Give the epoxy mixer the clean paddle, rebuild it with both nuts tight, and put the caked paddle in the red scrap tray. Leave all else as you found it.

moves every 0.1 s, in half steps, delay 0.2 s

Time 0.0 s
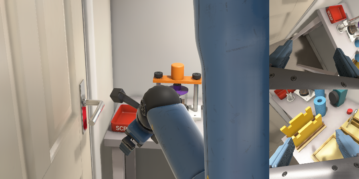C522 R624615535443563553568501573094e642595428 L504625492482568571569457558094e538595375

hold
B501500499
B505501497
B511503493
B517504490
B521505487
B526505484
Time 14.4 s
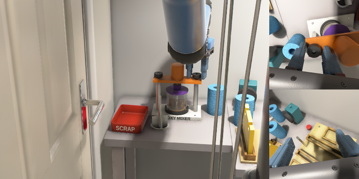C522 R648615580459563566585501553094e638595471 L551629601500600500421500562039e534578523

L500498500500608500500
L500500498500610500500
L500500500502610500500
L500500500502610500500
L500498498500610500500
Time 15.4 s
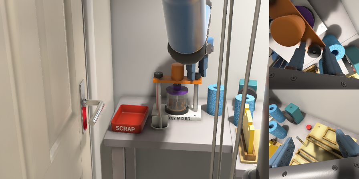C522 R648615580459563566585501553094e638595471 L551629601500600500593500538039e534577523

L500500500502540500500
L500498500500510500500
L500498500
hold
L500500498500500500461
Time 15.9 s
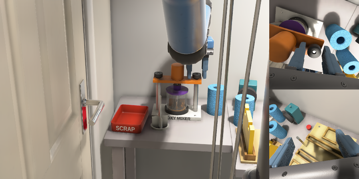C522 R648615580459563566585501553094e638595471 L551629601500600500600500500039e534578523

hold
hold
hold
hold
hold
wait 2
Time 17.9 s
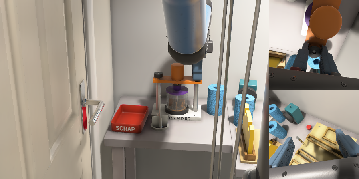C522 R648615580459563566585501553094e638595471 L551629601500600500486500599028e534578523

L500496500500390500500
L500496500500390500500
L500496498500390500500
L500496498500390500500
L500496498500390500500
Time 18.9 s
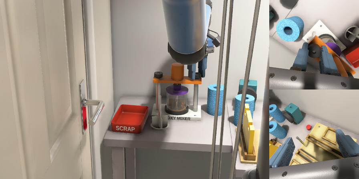C522 R648615580459563566585501553094e638595471 L551629601500600500421500439028e534578523

L500494500500390500500
L500494500500390500500
L500492500500390500500
L500492500502390500500
L500492500502390500500
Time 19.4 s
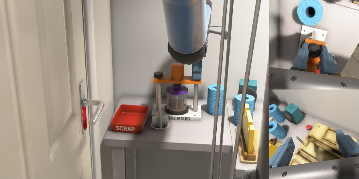C522 R648615580459563566585501553094e638595471 L551629601500600500513500401028e534578523

L500492500500390500500
L500492500500398500500
L500492500502438500500
L500492500502478500500
hold
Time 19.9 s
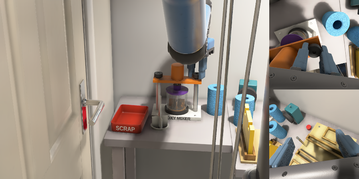C522 R648615580459563566585501553094e638595471 L551629601500600500590500456028e534578523

hold
L500492500500502500510
hold
L500492500502500500500
hold
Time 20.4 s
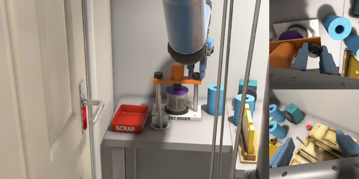C522 R648615580459563566585501553094e638595471 L551629601500600499591500459028e534578523

hold
hold
L500502498498508500500
L500502500500546500500
L500502500500588500500
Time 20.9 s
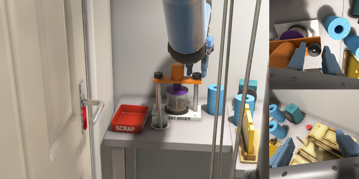C522 R648615580459563566585501553094e638595471 L551628601500600500591500459038e534577523

L500502498500606500500
L500500498500608500500
L500500498500610500500
L500500498500610500500
L500500500500610500500
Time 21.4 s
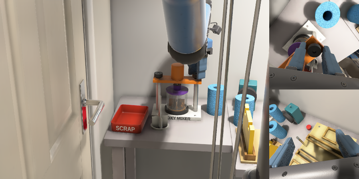C522 R648615580459563566585501553094e638595471 L551628601500600500528500404038e534578523

L500500500500610500500
L500500500500608500500
L500500500500610500500
L500500500500610500500
L500500498500610500500
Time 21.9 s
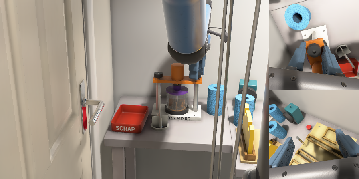C522 R648615580459563566585501553094e638595471 L551629601500600500431500428038e534577523

L500500498500610500500
L500500500500610500500
L500500500500608500500
L500500500500608500500
L500500498500610500500
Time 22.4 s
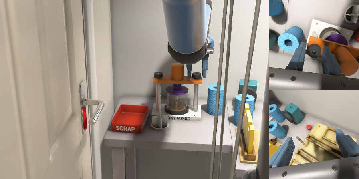C522 R648615580459563566585501553094e638595471 L551629601500600500403500524038e534577523

L500498500502610500500
L500500500502610500500
L500500500500610500500
L500500498500610500500
L500500500500608500500
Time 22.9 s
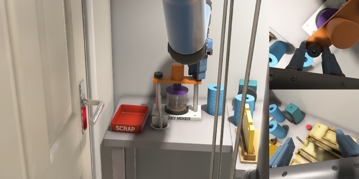C522 R648615580459563566585501553094e638595471 L551629601500600500472500596038e534578523

L500500500500610502500
L500498500500610502500
L500500498500610500500
L500500498500610500500
L500500500500608500500
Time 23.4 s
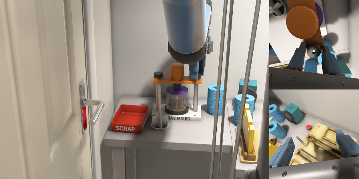C522 R648615580459563566585501553094e638595471 L551629601500600500569500572038e534577523

L500500500500602500500
L500500500500564500500
L500500500500522500500
hold
hold
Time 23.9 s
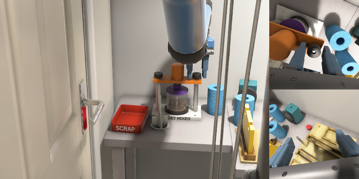C522 R648615580459563566585501553094e638595471 L551629601500600500600500500038e535577523

L500498498500498500462
hold
L500500500
hold
L500500500
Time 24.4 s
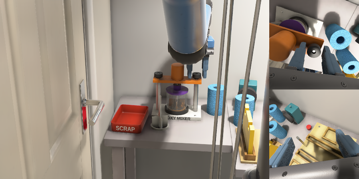C522 R648615580459563566585501553094e638595471 L551629601500600500600500501029e534577523

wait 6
L500502500
hold
hold
L500502500500454500500
L500500500500408500500
L500500500500392500500
L500500500500390500500
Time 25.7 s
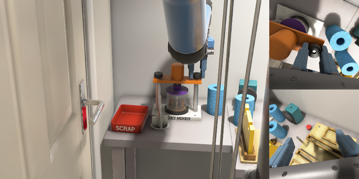C522 R648615580459563566585501553094e638595471 L551629601500600500597500524028e534577523

L500500500502390500500
L500500500502390500500
L500500500500390500500
L500500500500392500500
L500498500502392500500
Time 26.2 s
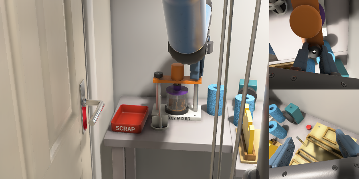C522 R648615580459563566585501553094e638595471 L551629601500600500527500596028e534577523

L500498500502390500500
L500498500500390500500
L500498500500390500500
L500498500502390500500
L500498500500390500500
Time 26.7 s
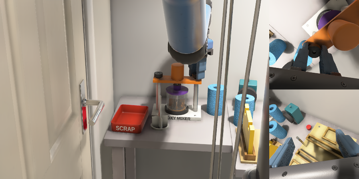C522 R648615580459563566585501553094e638595471 L551629601500600500431500572028e534577523

L500498500500390500500
L500496500500390500500
L500496500500390500500
L500496498500390500500
L500496498500392500500
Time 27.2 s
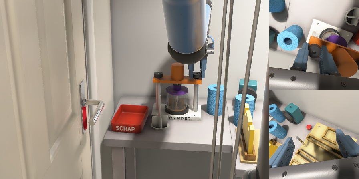C522 R648615580459563566585501553094e638595471 L551629601500600500403500476028e534578523

L500496500500392500500
L500496500500390500500
L500496500500390500500
L500496500500390500500
L500494500500390500500
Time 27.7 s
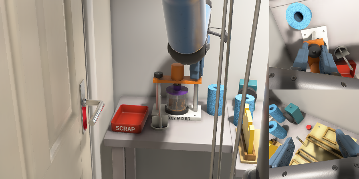C522 R648615580459563566585501553094e638595471 L551629601500600500472500404028e534578523

L500494500500390500500
L500494500500390500500
L500494500500390500500
L500494500500398500500
L500494500500436500500
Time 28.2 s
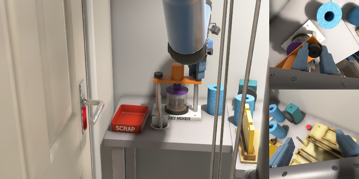C522 R648615580459563566585501553094e638595471 L551629601500600500569500428028e534578523

hold
hold
hold
L500494500500500500511
hold
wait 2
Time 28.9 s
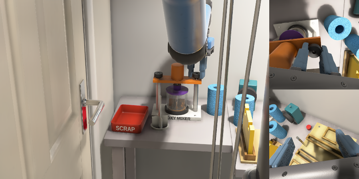C522 R648615580459563566585501553094e638595471 L551629601500600500591500459028e534578523

hold
hold
L500502498500526500500
L500502498500570500500
L500500500500598500500
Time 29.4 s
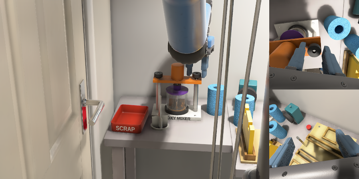C522 R648615580459563566585501553094e638595471 L551628601500600500590500457039e534578523

L500500500500608500500
L500500498500610500500
L500500498500610500500
L500500500500610500500
L500500500500610500500
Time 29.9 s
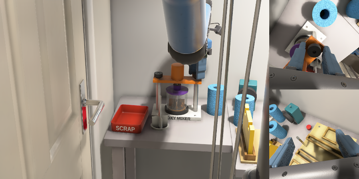C522 R648615580459563566585501553094e638595471 L551628601500600500518500402039e534578523

L500500500500608500500
L500500500500608500500
L500500500500610500500
L500500498500610500500
L500500498500610502500
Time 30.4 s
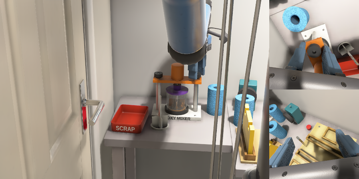C522 R648615580459563566585501553094e638595471 L551629601500600500424500435039e534578523

L500500500500610502500
L500500500500610500500
L500500500500610500500
L500500500500608500500
L500500500500608500500
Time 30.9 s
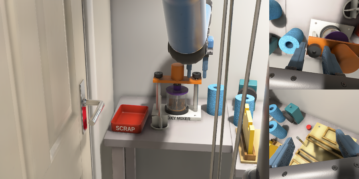C522 R648615580459563566585501553094e638595471 L551629601500600500406500534039e534578523

L500500498500610500500
L500500498500610500500
L500500500500610500500
L500500500500610500500
L500500500500608500500
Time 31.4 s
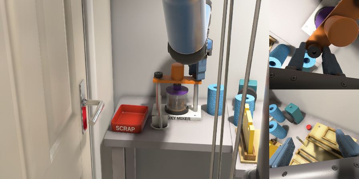C522 R648615580459563566585501553094e638595471 L551629601500600500482500598039e534578523

L500500498500608500500
L500498500502610500500
L500500500502610500500
L500500500500610500500
L500500498500610502500
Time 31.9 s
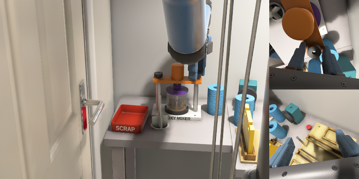C522 R648615580459563566585501553094e638595471 L551629601500600500576500565039e534578523

L500500500500584500500
L500500500500540500500
hold
hold
L500500498500498500461
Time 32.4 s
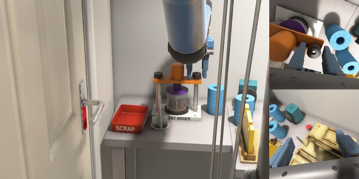C522 R648615580459563566585501553094e638595471 L551629601500600500600500500039e534578523

hold
L500500500500500500500
hold
L500498500
hold
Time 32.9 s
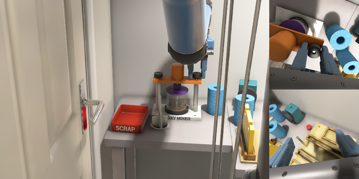C522 R648615580459563566585501553094e638595471 L551629601500600500600500500028e534578523

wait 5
L500496500
hold
hold
L500496500500454500500
L500496500500408500500
L500496500500392500500
L500496500500390500500
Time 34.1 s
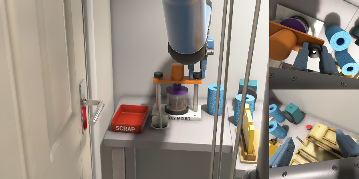C522 R648615580459563566585501553094e638595471 L551629601500600500597500525027e534578523

L500496500500390500500
L500494500500390500500
L500494500500390500500
L500494500500390500500
L500494500500390500500
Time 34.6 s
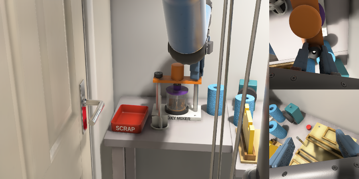C522 R648615580459563566585501553094e638595471 L551629601500600500527500596027e534578523

L500494500500390500500
L500494500500390500500
L500494500500390500500
L500492500500390500500
L500492500500390500500
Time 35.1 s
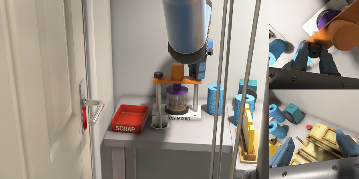C522 R648615580459563566585501553094e638595471 L551629601500600500431500572027e534577523

L500492500500390500500
L500492498500392500500
L500492498500390500500
L500492500500390500500
L500492500500390500500
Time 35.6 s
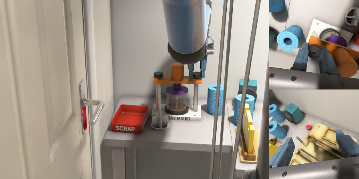C522 R648615581459563566585501553094e638595471 L551629601500600500403500476027e534578523

L500492500500390500500
L500490500500390500500
L500490500500392500500
L500490500500392500500
L500490500500390500500
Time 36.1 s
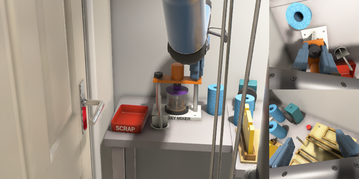C522 R648615580459563566585501553094e638595471 L551629601500600500472500404027e534578523

L500490500500390500500
L500490500500390500500
L500490500500390500500
L500488500500398500500
L500494498500436500500
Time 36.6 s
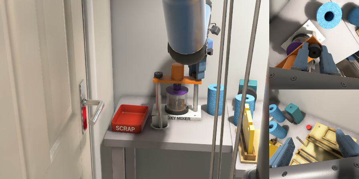C522 R648615580459563566585501553094e638595471 L551629601500600500569500428027e534578523

L500502498500478500500
hold
hold
hold
hold
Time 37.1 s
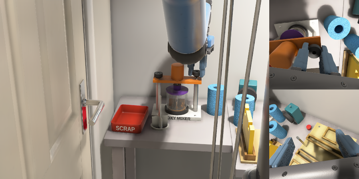C522 R648615580459563566585501553094e638595471 L551628601500600500591500460027e534578523

hold
L500500498
hold
hold
L502478496500506500500
L505460490500514500500
